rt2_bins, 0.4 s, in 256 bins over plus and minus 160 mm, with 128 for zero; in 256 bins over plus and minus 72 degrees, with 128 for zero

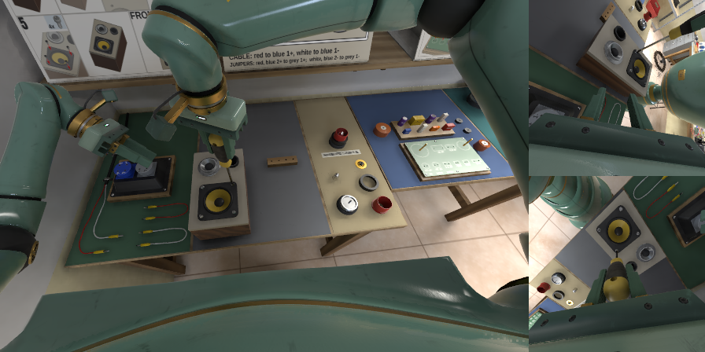R 385 61 277, 0 0 -100, 42 91 0, 31. L 445 267 186, -25 -70 -67, -83 -20 52, 40. Base. Head -5 59. Camera 126 -6 596, 51 -4 -86, -9 -100 0

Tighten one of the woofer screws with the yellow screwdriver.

0 130 129 128 127 128 45 253 128 128 128 128 128 128 163 128 128 128 128 128
